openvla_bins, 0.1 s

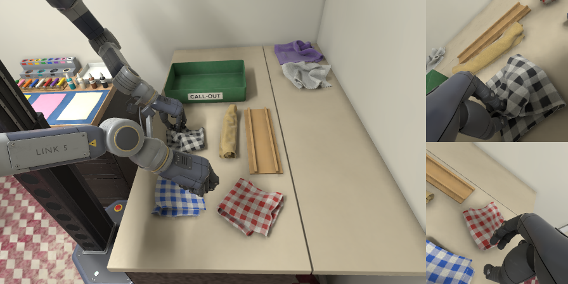R -41 104 636, 6 64 77, 100 -6 -3, 32, tips 15 23 125, 24 70 126, 6 70 125, -10 41 66, -22 40 59. L -129 -46 944, 14 71 69, -99 9 11, 0, tips 14 -34 125, 24 -47 125, 6 -50 125, -10 -43 56, -22 -42 51. Base. Camera 641, -7 -72 -70

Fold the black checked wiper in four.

128 128 128 128 128 128 85 128 128 128 128 128 128 128 128 128 128 128 128 128 128 128 128 128 128 128 128 128 0 128 129 128 128 126 128 128 127 129 128 128 128 128 128 128 128 128 128
